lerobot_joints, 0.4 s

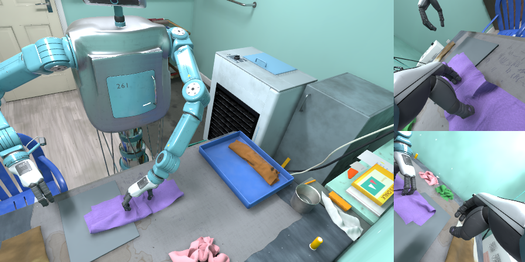R joints -43 53 26 124 55 -25 4, 365 -388 144, 32 14 -94, 93 16 34, 25, tips 15 27 124, 21 67 125, 4 67 125. L joints 76 -6 -126 52 -34 23 110, 438 -120 17, 0 -7 -100, 0 100 -7, 70, tips 15 -3 124, 21 -88 125, 4 -89 125. Torso joints 377. Base. Camera 945 -253 814, -62 46 -64, 53 84 9
{"right_j1.pos": -43.5, "right_j2.pos": 52.9, "right_j3.pos": 25.8, "right_j4.pos": 124.5, "right_j5.pos": 55.0, "right_j6.pos": -25.4, "right_j7.pos": 4.4, "right_grip.pos": 26, "right_thumb_x.pos": 14.7, "right_thumb_y.pos": 27.0, "right_thumb_z.pos": 123.9, "right_index_x.pos": 21.2, "right_index_y.pos": 67.1, "right_index_z.pos": 125.1, "right_middle_x.pos": 3.8, "right_middle_y.pos": 67.4, "right_middle_z.pos": 125.1, "left_j1.pos": 76.5, "left_j2.pos": -6.5, "left_j3.pos": -125.5, "left_j4.pos": 52.2, "left_j5.pos": -34.0, "left_j6.pos": 23.3, "left_j7.pos": 110.5, "left_grip.pos": 73, "left_thumb_x.pos": 15.0, "left_thumb_y.pos": -3.0, "left_thumb_z.pos": 123.7, "left_index_x.pos": 21.2, "left_index_y.pos": -87.7, "left_index_z.pos": 125.0, "left_middle_x.pos": 4.0, "left_middle_y.pos": -88.9, "left_middle_z.pos": 125.0, "t1.pos": 377.4, "forward.pos": 0.0, "left.pos": 0.0, "turn_left.pos": 0.0}

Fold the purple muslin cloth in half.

{"right_j1.pos": -43.6, "right_j2.pos": 52.9, "right_j3.pos": 25.9, "right_j4.pos": 124.5, "right_j5.pos": 55.1, "right_j6.pos": -25.4, "right_j7.pos": 4.4, "right_grip.pos": 27, "right_thumb_x.pos": 15.0, "right_thumb_y.pos": 27.4, "right_thumb_z.pos": 123.9, "right_index_x.pos": 21.2, "right_index_y.pos": 67.2, "right_index_z.pos": 125.0, "right_middle_x.pos": 3.8, "right_middle_y.pos": 67.5, "right_middle_z.pos": 125.1, "left_j1.pos": 75.9, "left_j2.pos": -6.3, "left_j3.pos": -125.2, "left_j4.pos": 51.9, "left_j5.pos": -34.0, "left_j6.pos": 23.4, "left_j7.pos": 109.8, "left_grip.pos": 24, "left_thumb_x.pos": 16.4, "left_thumb_y.pos": -25.5, "left_thumb_z.pos": 121.4, "left_index_x.pos": 20.6, "left_index_y.pos": -73.1, "left_index_z.pos": 124.1, "left_middle_x.pos": 4.3, "left_middle_y.pos": -79.6, "left_middle_z.pos": 124.4, "t1.pos": 377.2, "forward.pos": 0.0, "left.pos": 0.0, "turn_left.pos": 0.0}
